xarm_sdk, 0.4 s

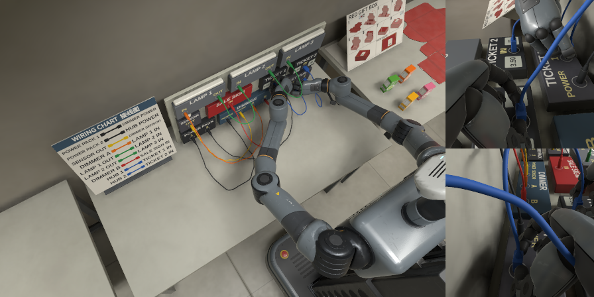R 739 -274 46, 82 5 -57, 10 97 23, 2, tips 16 35 107, 25 63 109, 6 45 64, -14 43 57. L 749 -143 150, 83 -9 -55, -4 98 -22, 4, tips 17 -32 107, 25 -60 109, 6 -45 63, -14 -43 57. Base. Camera 156 520 1279, 36 -23 -90, -54 -84 0
right.set_servo_cartesian([739.2, -274.0, 45.5, 158.4, 51.8, 156.9])
right.set_gripper_position(22)
right.move_thumb(15.8, 35.0, 107.3)
right.move_index(25.4, 62.9, 108.8)
right.move_middle(5.6, 45.0, 63.6)
right.move_ring(-13.6, 42.9, 56.7)
left.set_servo_cartesian([748.7, -142.8, 150.5, -158.3, 53.8, -159.7])
left.set_gripper_position(39)
left.move_thumb(16.8, -31.5, 107.4)
left.move_index(25.1, -59.7, 108.9)
left.move_middle(5.6, -45.1, 63.2)
left.move_ring(-13.6, -42.8, 56.7)
base.move(0.0, 0.0, 0.0)

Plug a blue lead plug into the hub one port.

right.set_servo_cartesian([734.0, -273.6, 44.5, 158.6, 51.7, 157.0])
right.set_gripper_position(0)
right.move_thumb(21.6, 57.1, 94.2)
right.move_index(23.5, 42.1, 95.0)
right.move_ring(-13.5, 43.0, 56.7)
left.set_servo_cartesian([758.0, -139.8, 148.2, -158.5, 53.7, -159.4])
left.set_gripper_position(0)
left.move_thumb(21.0, -55.7, 95.3)
left.move_index(23.1, -36.8, 92.7)
left.move_middle(5.6, -45.1, 63.3)
left.move_ring(-13.6, -42.8, 56.8)
base.move(0.2, 0.0, 0.0)
